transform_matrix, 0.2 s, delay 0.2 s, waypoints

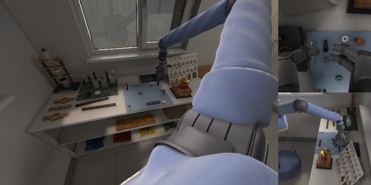R 611 -751 92, 0 0 -100, -86 51 0, 23, tips 0 -24 159, 15 22 160, -15 22 160. Base. Camera 118 -63 629, 57 -48 -66, -65 -76 0
matrix: -0.512 -0.859 -0.001 0.611 -0.859 0.512 0.002 -0.751 -0.001 0.002 -1.000 0.092; gripper: 0.023; thumb: 0.000 -0.024 0.159; index: 0.015 0.022 0.160; middle: -0.015 0.022 0.160
base: 0.000 0.000 0.000

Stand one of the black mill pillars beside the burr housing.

matrix: -0.512 -0.859 -0.001 0.611 -0.859 0.512 -0.004 -0.751 0.004 -0.001 -1.000 0.068; thumb: 0.000 -0.025 0.158; index: 0.015 0.021 0.160; middle: -0.015 0.021 0.160
